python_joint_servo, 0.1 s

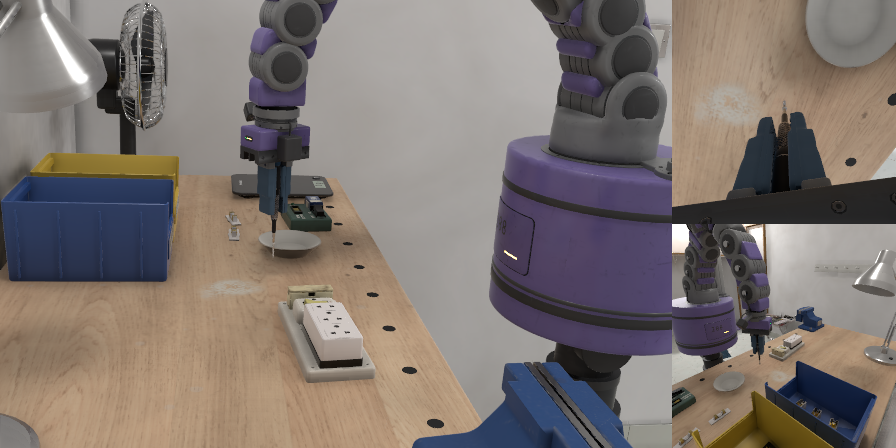R joints -8 14 17 24 -37 14 -109, 533 -45 118, 0 0 -100, -85 -53 0, 14. Torso joints 200. Base. Camera 617 1091 443, -15 -94 -29, -99 14 6
arm.servo_j([-0.137, 0.247, 0.292, 0.423, -0.653, 0.244, -1.897])
arm.gripper.move(0.014)
torso.move(0.200)
base.move(0.000, 0.000, 0.000)

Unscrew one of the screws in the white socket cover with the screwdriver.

arm.servo_j([-0.119, 0.245, 0.292, 0.425, -0.658, 0.244, -1.891])
arm.gripper.move(0.004)
